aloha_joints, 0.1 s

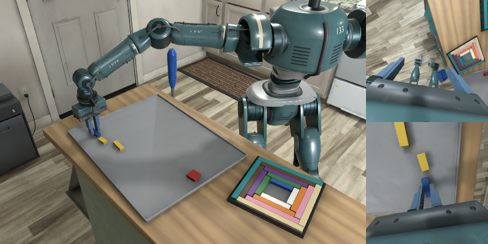R joints 60 104 -101 46 -55 68 -102, 102 -798 886, 0 0 -100, 60 -80 0, 16. L joints 125 17 -105 71 -57 97 -128, 497 79 1182, 0 0 -100, 0 -100 0, 110. Torso joints 398. Base. Camera 1073 -611 1602, -80 12 -59, 15 99 0
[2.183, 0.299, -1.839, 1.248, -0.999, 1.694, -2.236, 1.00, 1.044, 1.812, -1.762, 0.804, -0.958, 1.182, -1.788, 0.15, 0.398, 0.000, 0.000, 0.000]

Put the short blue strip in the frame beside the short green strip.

[2.183, 0.299, -1.839, 1.248, -0.999, 1.694, -2.236, 1.00, 1.011, 1.860, -1.665, 0.878, -1.019, 1.208, -1.719, 0.09, 0.398, 0.000, 0.000, 0.000]
